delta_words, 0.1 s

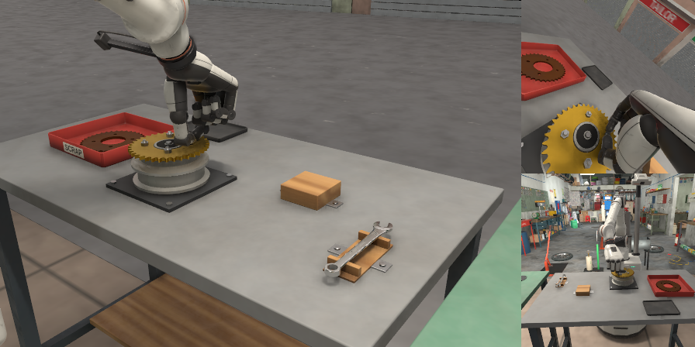R -129 328 923, -1 100 0, 38 1 93, 0, tips 25 51 154, 26 80 156, 9 62 94, -14 58 84, -30 58 76. Base. Camera 409, -1 39 92, 100 1 0

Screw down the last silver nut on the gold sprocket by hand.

R near 1 cw 11 open 1t500504498i501495498m500501496r499501497l500501497 B500500500
